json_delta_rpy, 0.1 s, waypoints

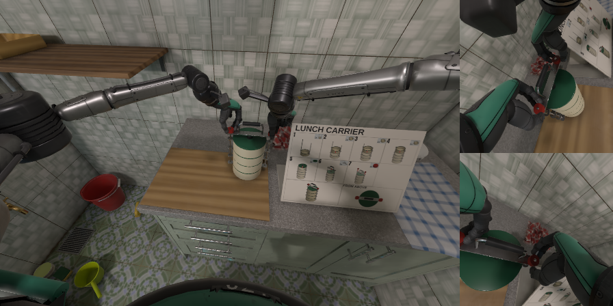R 567 -71 1137, 0 -1 -100, 96 -27 0, 23, tips 11 28 123, 24 68 125, 6 65 124, -10 43 56, -22 41 51. L 567 78 1143, -1 -1 -100, -73 68 0, 18, tips 15 -29 124, 23 -61 126, 6 -63 125, -11 -43 56, -22 -42 51. Base. Head 8 45. Camera 82 12 1505, 70 10 -71, 14 -99 0

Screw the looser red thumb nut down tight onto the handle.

{"right": {"position": {"x": -0.1, "y": -0.5, "z": 0.0}, "rotation": {"roll": 0.0, "pitch": -0.5, "yaw": 9.0}, "grip": 0.25, "thumb": {"thumb_x": -0.3, "thumb_y": 0.5, "thumb_z": 0.0}, "index": {"index_x": 0.0, "index_y": 1.2, "index_z": -0.1}, "middle": {"middle_x": -0.7, "middle_y": -0.3, "middle_z": -0.1}, "ring": {"ring_x": -0.3, "ring_y": -0.6, "ring_z": 0.1}, "little": {"little_x": 0.6, "little_y": -0.8, "little_z": 0.0}}, "left": {"position": {"x": 0.1, "y": -0.8, "z": -0.1}, "rotation": {"roll": 0.2, "pitch": -0.3, "yaw": 0.7}, "grip": 0.03, "thumb": {"thumb_x": 1.5, "thumb_y": -11.9, "thumb_z": -3.0}, "index": {"index_x": -1.0, "index_y": 6.1, "index_z": -1.9}, "middle": {"middle_x": 0.0, "middle_y": 3.7, "middle_z": -1.3}, "ring": {"ring_x": -0.2, "ring_y": -0.3, "ring_z": -0.3}, "little": {"little_x": 0.4, "little_y": 0.1, "little_z": 0.0}}, "base": {"forward": -0.1, "left": -0.5, "turn_left": 0.0}, "head": {"pan": 0.8, "tilt": 0.0}}
